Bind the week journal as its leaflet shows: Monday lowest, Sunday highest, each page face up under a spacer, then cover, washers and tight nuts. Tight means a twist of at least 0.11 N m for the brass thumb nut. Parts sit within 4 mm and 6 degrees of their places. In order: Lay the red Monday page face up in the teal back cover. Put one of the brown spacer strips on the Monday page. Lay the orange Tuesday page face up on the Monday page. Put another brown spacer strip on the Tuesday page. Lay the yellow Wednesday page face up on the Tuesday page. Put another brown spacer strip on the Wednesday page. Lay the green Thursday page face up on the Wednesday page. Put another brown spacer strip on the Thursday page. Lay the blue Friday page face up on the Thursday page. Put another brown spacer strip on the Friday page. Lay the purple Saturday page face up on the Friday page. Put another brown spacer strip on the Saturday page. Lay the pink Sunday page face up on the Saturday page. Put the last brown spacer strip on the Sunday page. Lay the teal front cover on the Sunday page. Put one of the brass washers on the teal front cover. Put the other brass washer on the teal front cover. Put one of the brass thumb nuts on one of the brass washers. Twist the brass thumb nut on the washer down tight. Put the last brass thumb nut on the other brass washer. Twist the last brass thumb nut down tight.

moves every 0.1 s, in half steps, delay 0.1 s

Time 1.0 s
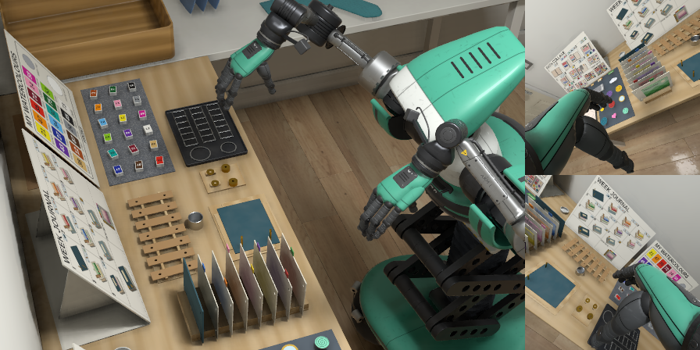C544 R502820640500600500410500456096t515488623i521606624m504606625r487607622l472604602e544822715 L572822548500600501589499545096t515512623i521394624m504394625r487393622l472396602e648817508

hold
R501494502 L501494502
R504482502e495494496 L504482502e489496498
R506468501498500501500e496484495 L505468504498500501500e486488498
R506456501e499472496 L505458504500500503500e487478499
R505450504e501464494 L505452504e490470503
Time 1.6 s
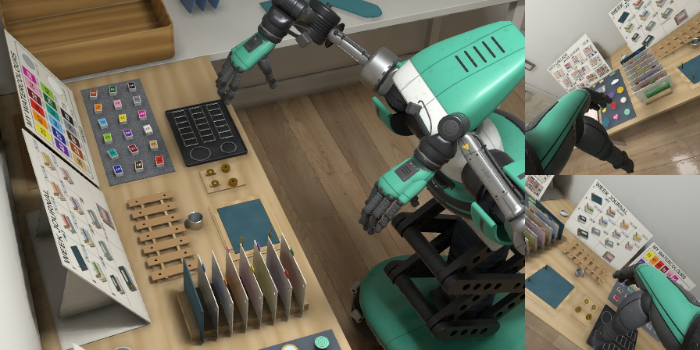C544 R502815640499600499410499456096t515488623i521606624m504606625r487607622l472604602e544820714 L573817548500600500589500545096t515512623i521394624m504394625r487393622l472396602e646816508

R504446502e504456492 L503446500e492462506
R500458500501500502500e505460496 L502458499e496466505
R499460498e507460500 L499460498e501464504
R500456500e509454499 L498456501e502458506
R501456502e510454500 L501456502e503458508
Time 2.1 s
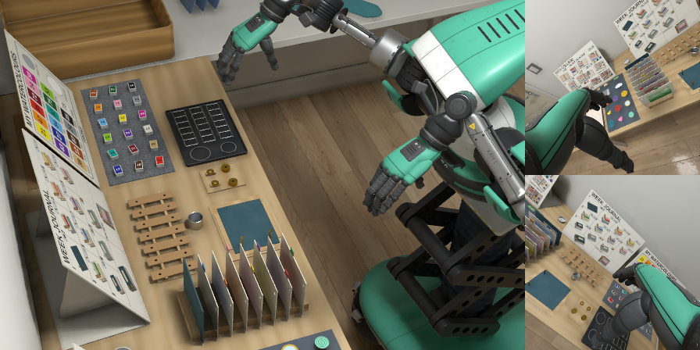C544 R503801640499600499410498456096t515488623i521606624m504606625r487607622l472604602e545809713 L573804548499600500589500545096t515512623i521394624m504394625r487393622l472396602e644807510

R500458500e509456499 L501458502e502462506
R499460498e509456499 L499458498e502464506
R499460498e510456500 L499460498e503462508
R500464500e507462500 L499464498e502466506
R500462500e508460497 L500462500e499468506
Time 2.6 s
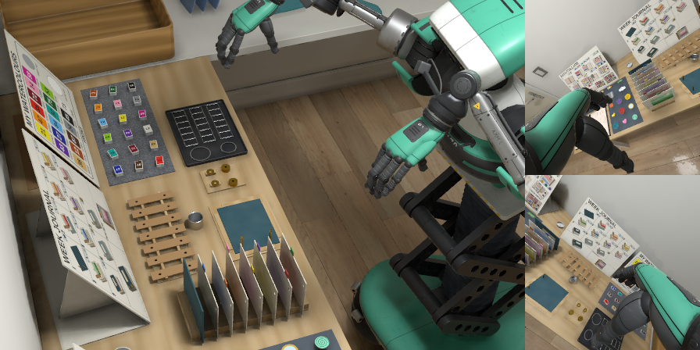C544 R503790640499600499410499456096t515488623i521606624m504606625r487607622l472604602e547797713 L573793548499600500589500545096t515512623i521394624m504394625r487393622l472396602e645796511

R499460498499500498500e508458497 L498458501e500464507
R499462498e508460497 L498462501e500466507
R499468498e505466496 L499466498e497472507
R497468500e505466496 L499466498e495474506
R497468500e506462498 L496468498500500500500e497472507
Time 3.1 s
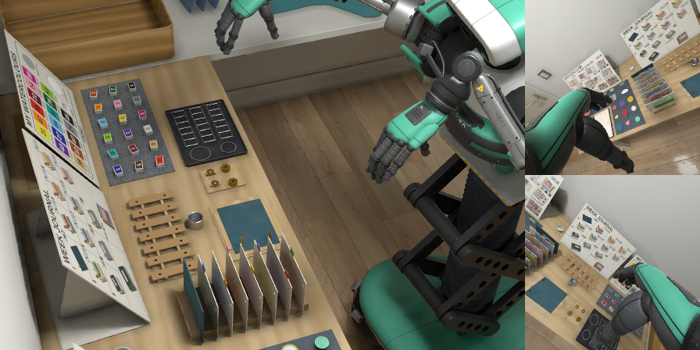C544 R503780640500600499410499456096t515488623i521606624m504606625r487607622l472604602e549787712 L573782548499600500590500545096t515512623i521394624m504394625r487393622l472396602e644787513

R499476498502500499500e507466500 L497478500500500497500e497480507
R499488498e502484499 L500488500e491492504
R497498500e498500497 L499498498e491506501
R497502500
hold
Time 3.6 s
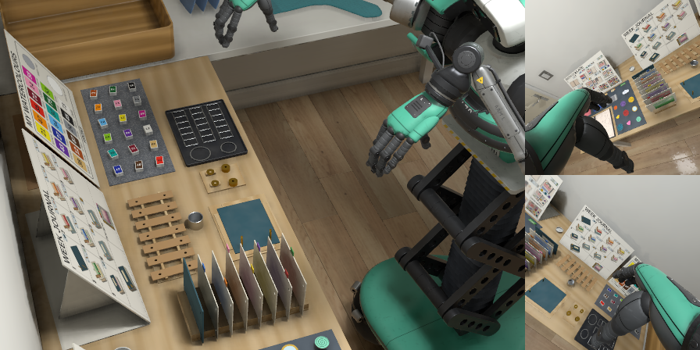C544 R502776640500600500410500456096t515488623i521606624m504606625r487607622l472604602e550780711 L573779548501600501590499545096t515512623i521394624m504394625r487393622l472396602e643784514

hold
hold
B501499501
B505496504
B512491508
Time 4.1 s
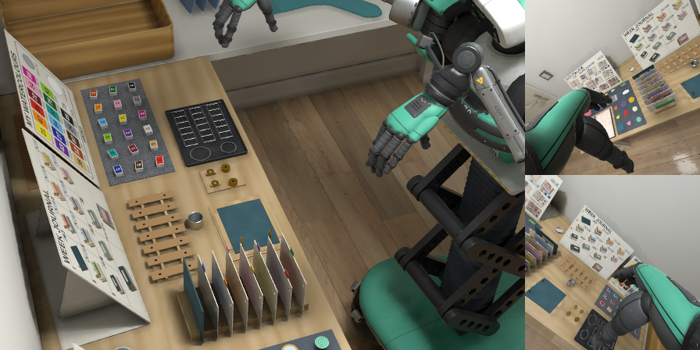C544 R502776639500600500411500455096t515488623i521606624m504606625r487607622l472604602e550781711 L573779548500600501589499545096t515512623i521394624m504394625r487393622l472396602e643784515

B519486512
B525481515
L491500501 B530477518
B534475521
B537473523
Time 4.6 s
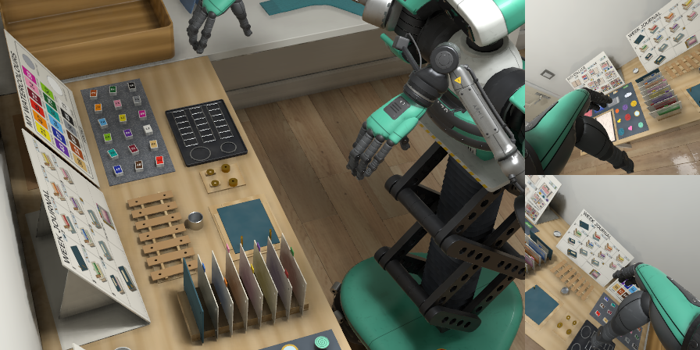C544 R486776634500600500413500451096t515488623i521606624m504606625r487607622l472604602e533781708 L561779546500600501587499550096t515512623i521394624m504394625r487393622l472396602e635784517

B538472524
B538472524
B537474523
B534475522
B529478519
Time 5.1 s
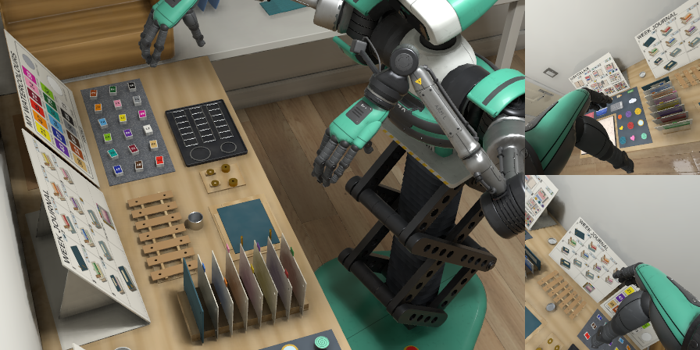C544 R462776623500600500418500443096t515488623i521606624m504606625r487607622l472604602e503781701 L545779542501600501582499557096t515512623i521394624m504394625r487393622l472396602e621784519

B524482515
B519486511
B512491508
hold
R507496500
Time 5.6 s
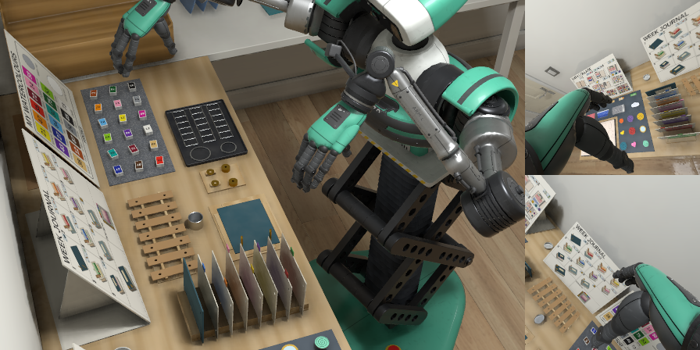C544 R450777617500600500420500439096t515488623i521606624m504606625r487607622l472604602e485781696 L536779540501600501579499561096t515512623i521394624m504394625r487393622l472396602e613784520

hold
hold
hold
hold
hold
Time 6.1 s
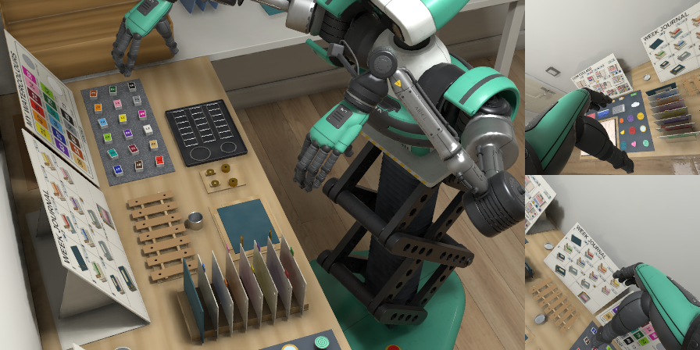C544 R451776617500600500420500439096t515488623i521606624m504606625r487607622l472604602e485781696 L537779540500600501579499561096t515512623i521394624m504394625r487393622l472396602e613784520

hold
hold
hold
hold
R500502497499500498500
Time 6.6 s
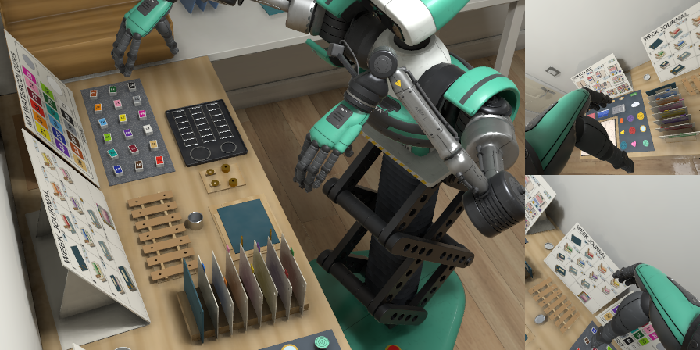C544 R451776617500600500420500439096t515488623i521606624m504606625r487607622l472604602e485781696 L537779540500600501579499561096t515512623i521394624m504394625r487393622l472396602e613784520

R504502492495500496500
R509506486491502494500
R516508478487502489500
R522512469481504484500
R527514463476504478500e498514504
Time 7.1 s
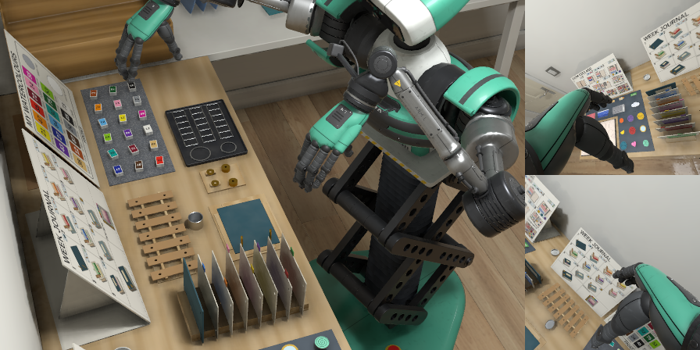C544 R454778612506599492420500440096t515488623i521606624m504606625r487607622l472604602e484782696 L537779540500600501579499561096t515512623i521394624m504394625r487393622l472396602e613784520

R532514459472506471500e499510506
R540514453470508465500e500516510
R548510450467510457500e500518510
R555510450466512450500
R560502449463514443500
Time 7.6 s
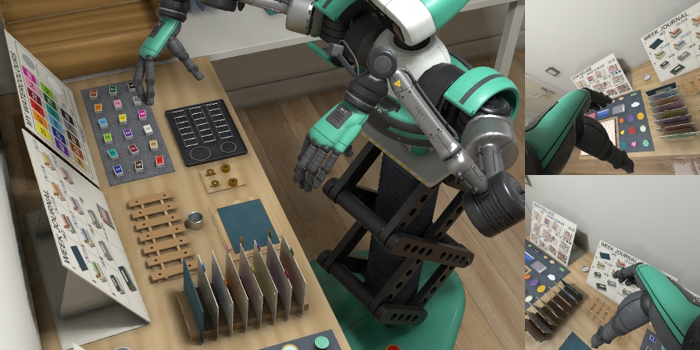C544 R465781599535587464417511445096t515488623i521606624m504606625r487607622l472604602e484786697 L537779540500600501579499561096t515512623i521394624m504394625r487393622l472396602e613784520

R564498451464516433500
R564488456467518423500e501524512
R562480460469518413500
R559474465472520404500
R552470472477520396500
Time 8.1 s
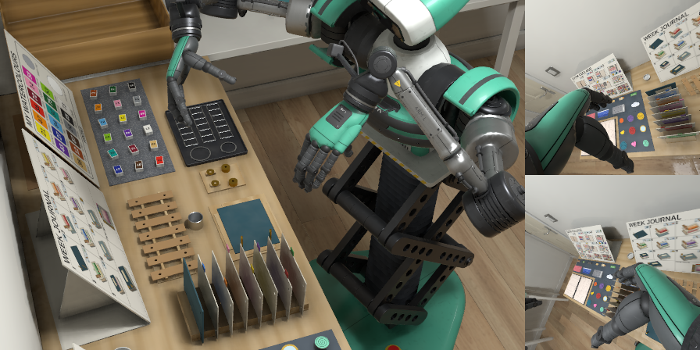C544 R484777585569533436430550449096t515488623i521606624m504606625r487607622l472604602e484793699 L537779540500600501579499561096t515512623i521394624m504394625r487393622l472396602e613784520

R542466480482520390500
R528464487488518381500
R514466492492516373500
R501474494497514369500
R489482498501510366500
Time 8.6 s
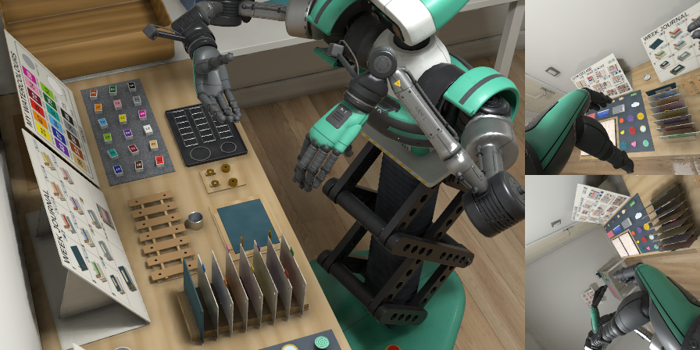C544 R491766580552459425491585448096t515488623i521606624m504606625r487607622l472604602e485802703 L537779540500600501579499561096t515512623i521394624m504394625r487393622l472396602e613784520

R478494501506506362500
R472508503508502361500
R468520503508500361500e512530516
R466532505510498360500e513532515
R469544505510496360500e513528518
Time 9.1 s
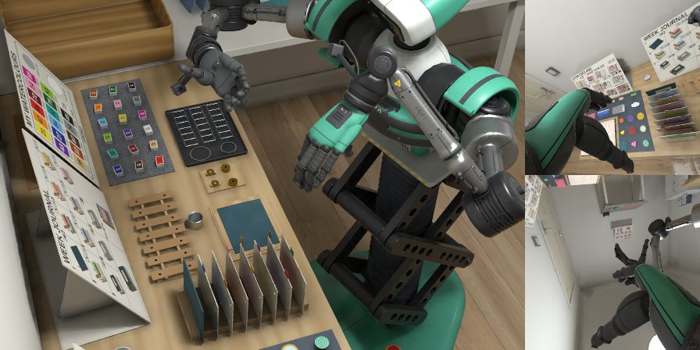C544 R482766580469450419583527451096t515488623i521606624m504606625r487607622l472604602e488808709 L537779540500600501579499561096t515512623i521394624m504394625r487393622l472396602e613784520

R475556506508496361500
R479566505508496364500
R485568506507498369500
R493574507506500375500e515518517
R500576510504502379500e515514517
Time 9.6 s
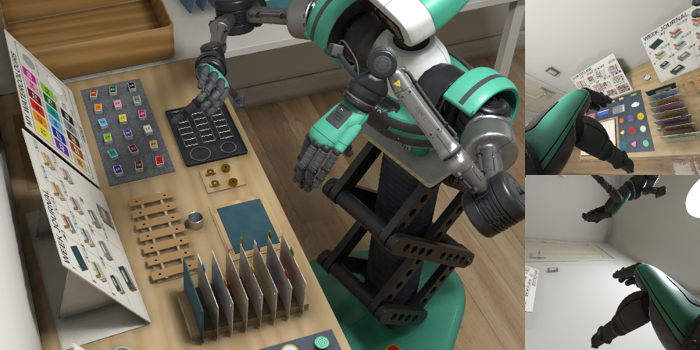C544 R475783581447512416561437452096t515488623i521606624m504606625r487607622l472604602e492814713 L537779540500600501579499561096t515512623i521394624m504394625r487393622l472396602e613784520

R504574512504504383500e515512517
R509574513505508388500e512510516
R515572514505510398500e512508516
R518570514505512405500e511506515
R519564516506514412500
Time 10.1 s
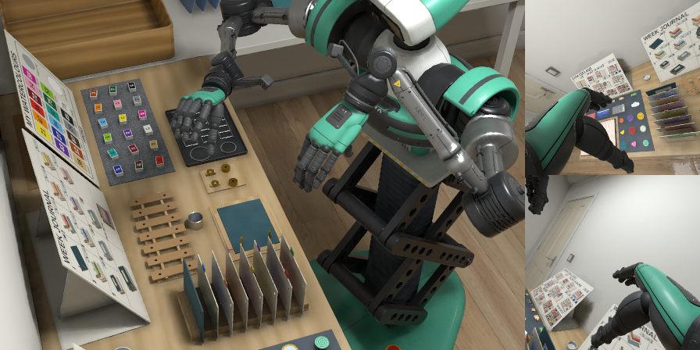C544 R479807585487559420465422448096t515488623i521606624m504606625r487607622l472604602e495817718 L537779540500600501579499561096t515512623i521394624m504394625r487393622l472396602e613784520

R522560516507514421500
R522554516507514431500
R522548516507514438500
R519540516507514445500
R518534514507512455500
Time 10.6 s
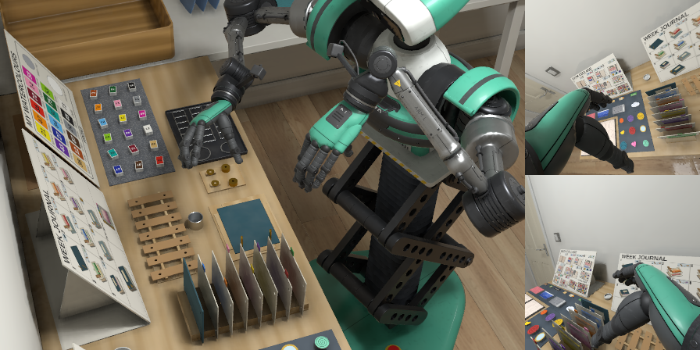C544 R485822589519561423418466454096t515488623i521606624m504606625r487607622l472604602e498819721 L537779540500600501579499561096t515512623i521394624m504394625r487393622l472396602e613784520

R515530511507510465500
R511522509506508474500
R509514506503506483500
R505506504501502492500
hold
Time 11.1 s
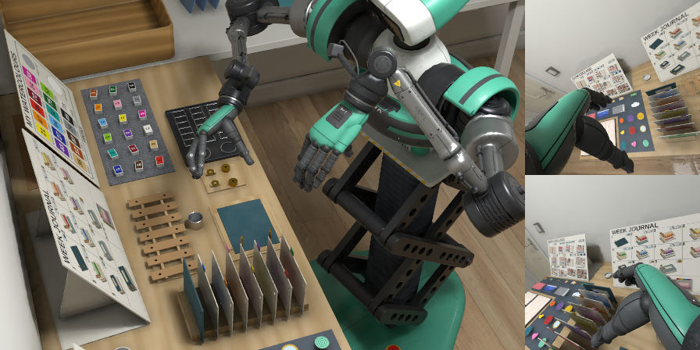C544 R489828591528557423409491460096t515488623i521606624m504606625r487607622l472604602e499820722 L537779540500600501579499561096t515512623i521394624m504394625r487393622l472396602e613784520

hold
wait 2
Ri501500500r500489501l500498501
Ri502500500m501500500r500458494l502476507
Rm502500500r502436467l506446496
Ri502500500m502500500r503448447l507438468
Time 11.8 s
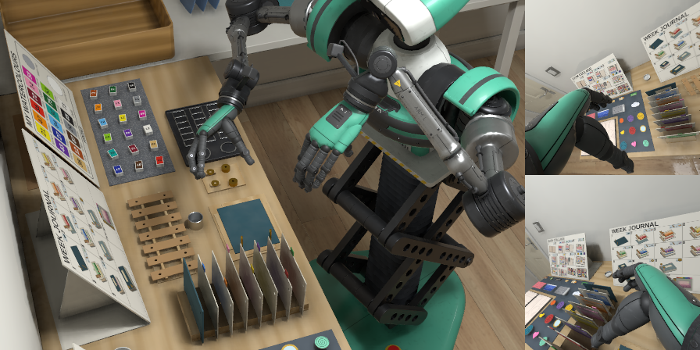C544 R489828592529558424409492459096t515488623i522605624m504606625r487579620l473590608e499820722 L537779540500600501579499561096t515512623i521394624m504394625r487393622l472396602e613784520

Rr502477454l504461454
Rr501497476
Rr500500493l500501484
Rr500500498
R502506499502502499500r500500498l501500497
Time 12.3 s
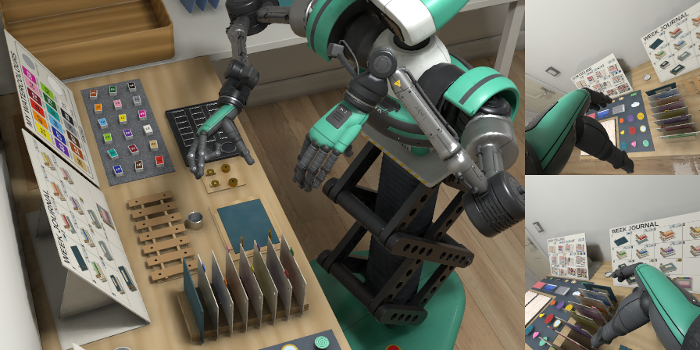C544 R489828592529558424409492459096t515488623i524605624m506606625r490540568l478539563e499820722 L537779540500600501579499561096t515512623i521394624m504394625r487393622l472396602e613784520

R508524497500504497500
R518548497502506496500
R525564497502510496500
R526562498499512496500
R522544499499510496500
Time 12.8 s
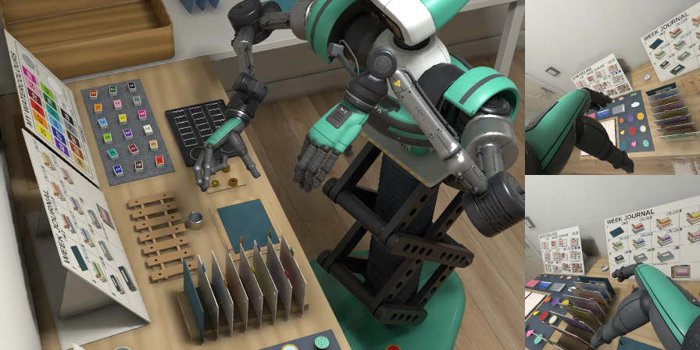C544 R493839591526558423406495465096t515488623i524605624m506606625r490540566l479539560e502826721 L537779540500600501579499561096t515512623i521394624m504394625r487393622l472396602e613784520

R510520500
R503506500
hold
hold
R502500499498498501500t500501500i500497501m500499500 L496508501500504500500
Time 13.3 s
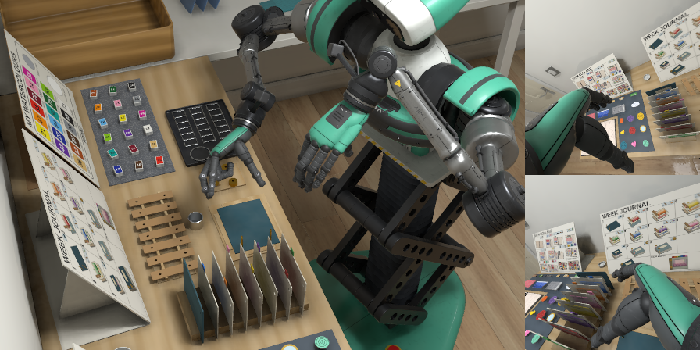C544 R495844591524557422405496468096t515488623i524605624m506606625r490540566l479539560e504831721 L537779540500600501579499561096t515512623i521394624m504394625r487393622l472396602e613784520

R503504498498498504500t500506501i500490501m500493500 L493516500500508503500e516502498
R506506498498498504500t500512501i500485501m500488500 L488522501500510503500e520502498
R509506496496496505500t500514501i500488500m500488500 L487528502500512503500e522508496
R511508495495494506500t500512500i500490500m500488500 L482536503501516504500
R511510495494494509500t500511500i500489500m500488500 L480540502499518506500
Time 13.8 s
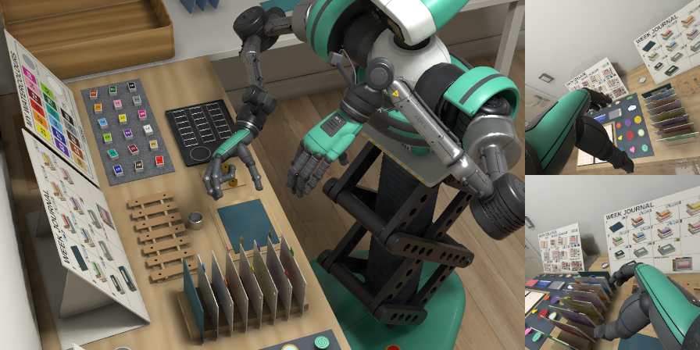C544 R496845590525556421407492465076t515501624i524590625m506594625r490540566l479539560e505832721 L534784540499600500584501554096t515512623i521394624m504394625r487393622l472396602e616785520

R511510495494494509500t500512500i500488500m500488500 L477542502499518506500
R511512492493492507500t500513500i500489500m500488500 L478542504499520506500
R513514491491492509500t500511500i500488500m500488500 L478542504501520504500
R514514492491494509500t500510500i500487500m500488500 L480542502501518504500
R517516493491494509500t500509500i500487500m500488500 L478544501499518506500e509532499
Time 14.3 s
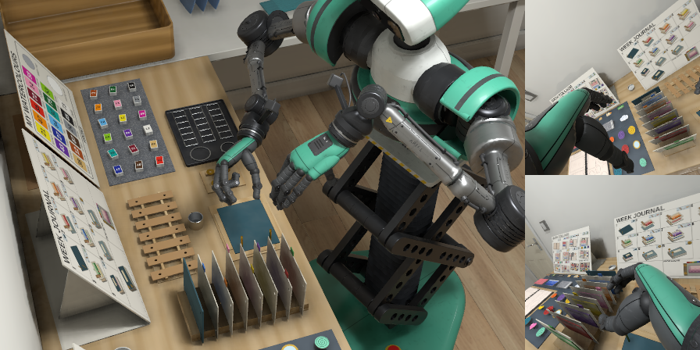C544 R499848588525553419410482460041t515518624i524572626m506575625r490540566l479539560e508835721 L528796541494600501593505537096t515512623i521394624m504394625r487393622l472396602e619792519

R517520490489494505500t500509500i500494500m500488500 L478544504499520506500
R518524487488496501500t500510500i500494500m500495500 L478544504499520506500
R516524488488498497500t500509500m500495500 L477542502499520506500
R516522491490500493500t500504500m500496500 L478542501499518506500
R513520493492502489500t500500499m500499500 L480542502501518504500
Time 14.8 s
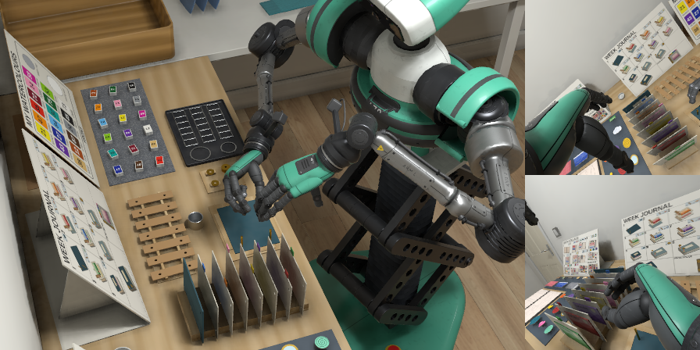C544 R504854585528545415412477459015t515532625i524561626m506563626r490540566l479539560e515843720 L522808542490599501598510520096t515512623i521394624m504394625r487393622l472396602e621799519

R510516493492504489500t500505499i499497499m500497499r500500499l500500499 L478544504501520504500
R508516494492504489500t500502500i500499500m500499500r500500499 L477544502499520506500
R508516494493504487500t500503499i500498499m500497499 L477544502499518506500
R508516494493504487500t501508497i499496498m500495498r500500498l500500498 L478542504500518507500
R508516494492504489500t500499500i500501500m500501500r500500501l501500500 L480542502500520507500
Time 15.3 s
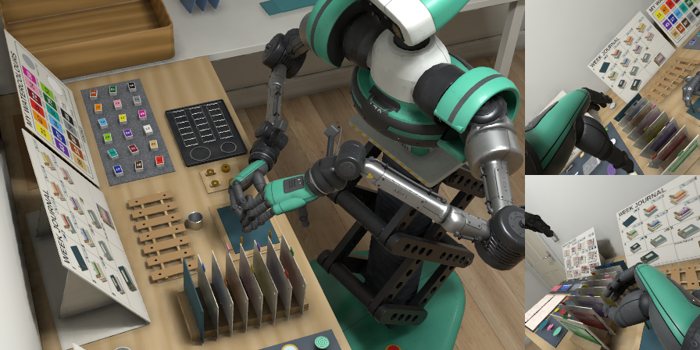C544 R506858583530536411409484463008t515535624i524558625m506559625r490540565l479539559e524851718 L515819542486599503599514502096t515512623i521394624m504394625r487393622l472396602e622805519

R510516493492504489500m500502501l500500501 L480542502499520506500
R510516493495504489500t499495502 L478544504500518503500
R508514494495504489500 L477544502501518504500
R506512495493504490500 L478542504499518506500
R506512495494504492500 L480540502499518506500
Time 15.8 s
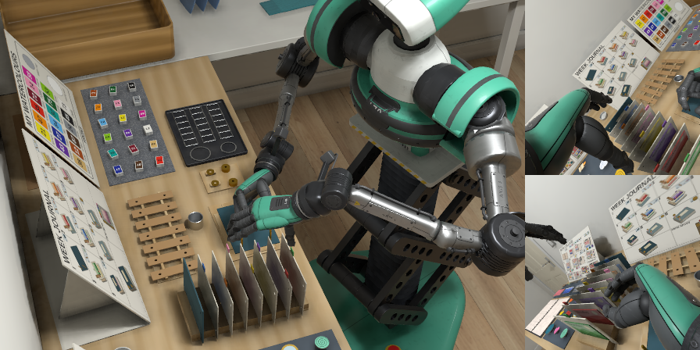C544 R509862581530526408406491467011t515533624i524559625m506560625r490540566l478539560e533856716 L509831543482598506597519484096t515512623i521394624m504394625r487393622l472396602e620811520

R508510497495502494500 L482534503501516504500
R506508498495502494500 L486528501500512503500
R503508498498502494500 L488522501500510503500
L491516501500508503500
R502500499499500498500
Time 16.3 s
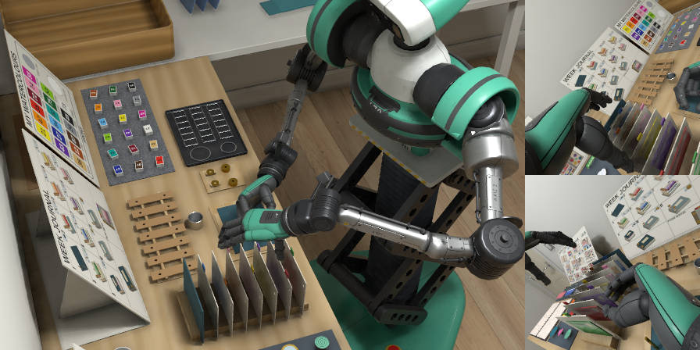C544 R510864580529521407405496469011t515533624i524559625m506560625r490540566l478539560e539859714 L505839544480598508593522472096t515512623i521394624m504394625r487393622l472396602e618816522

R500500500
hold
hold
hold
Re515504497
Re530510493
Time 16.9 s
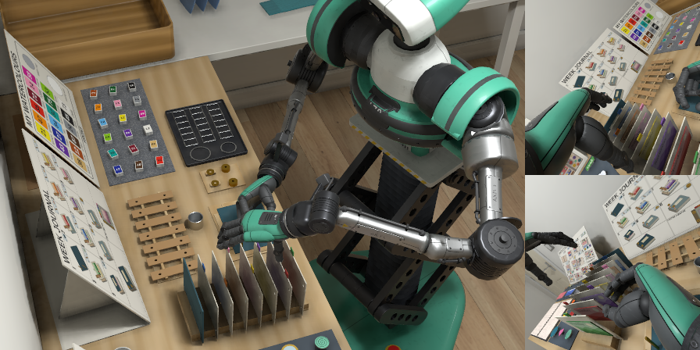C544 R510864580529521407405496469011t515533624i524559625m506560625r490540566l478539560e539859714 L505839544479598508593522471096t515512623i521394624m504394625r487393622l472396602e617816522

Re537512490
Re539512489
Re538510487
R501502502e538510487
Re538510485
